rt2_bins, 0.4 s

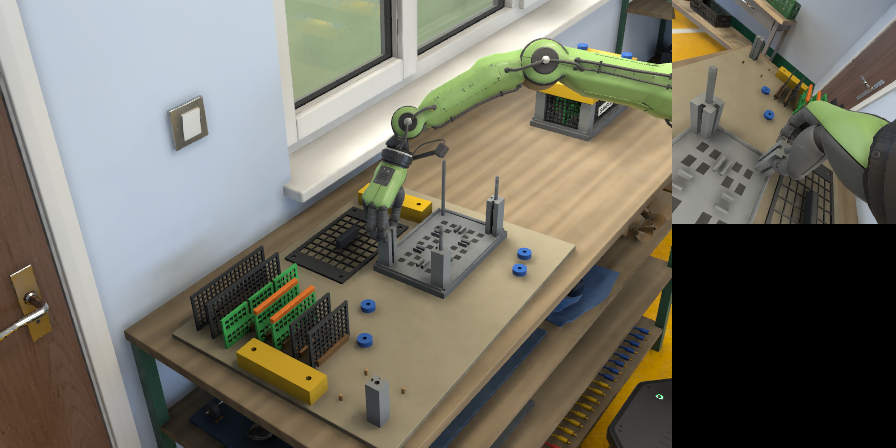R 519 -631 110, 0 0 -100, 100 5 0, 22, tips 14 29 124, 23 66 125, 6 65 126, -10 43 55. Base. Camera 1608 193 1037, -63 -55 -55, -63 77 -6

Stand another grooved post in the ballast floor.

0 128 127 126 128 128 128 235 128 128 128 128 128 128 128 128 128 128 128 128 128 128 128
